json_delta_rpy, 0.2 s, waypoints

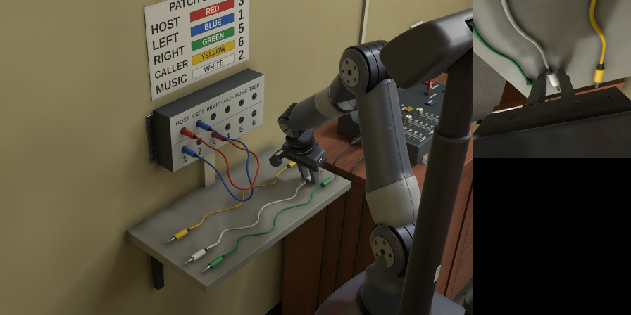R 468 -181 16, 3 -36 -93, 100 7 0, 24. Camera -412 912 953, 62 -58 -53, -68 -73 0

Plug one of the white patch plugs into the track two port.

{"arm": {"position": {"x": -0.3, "y": 0.8, "z": -0.4}, "grip": 0.02}}
